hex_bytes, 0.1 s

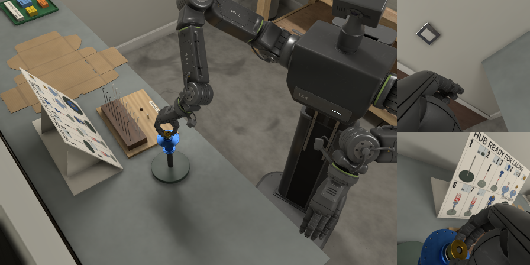R -97 958 819, 0 100 -1, -99 0 14, 18, tips 11 24 104, 20 56 105, 5 54 105, -8 34 49, -18 34 45. L 273 808 438, 0 100 0, 59 0 80, 81, tips 13 10 103, 18 -89 104, 3 -90 105, -11 -90 102, -24 -88 86. Base. Camera 1155, 0 76 65, 100 0 0

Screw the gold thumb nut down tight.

80380B8057FD801798CCE7FC7BD8107FF8278038008117F98017FF8117FF80780D800800800800800800000800800800800800800800800800800800800800800800800800800
